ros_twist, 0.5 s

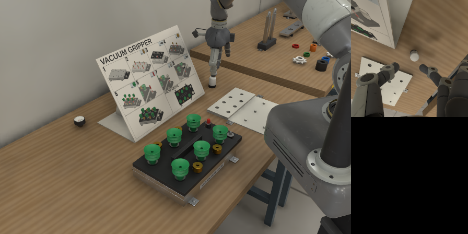R 755 36 901, 0 0 -100, 84 -55 0, 51, tips 0 -39 176, 30 124 157, 0 36 178, -30 125 157. Base. Camera -410 556 1510, 79 -24 -56, -28 -96 0

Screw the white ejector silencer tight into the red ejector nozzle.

twist: {linear: {x: 0.035, y: 0.000, z: -0.023}, angular: {x: 0.01, y: 0.01, z: 0.00}}
gripper: {position: 0.052}
thumb: {thumb_x: 0.000, thumb_y: 0.000, thumb_z: 0.000}
index: {index_x: 0.000, index_y: 0.000, index_z: 0.000}
middle: {middle_x: 0.000, middle_y: 0.000, middle_z: 0.000}
ring: {ring_x: 0.000, ring_y: 0.000, ring_z: 0.000}
cmd_vel: {linear: {x: 0.000, y: 0.000}, angular: {z: 0.000}}
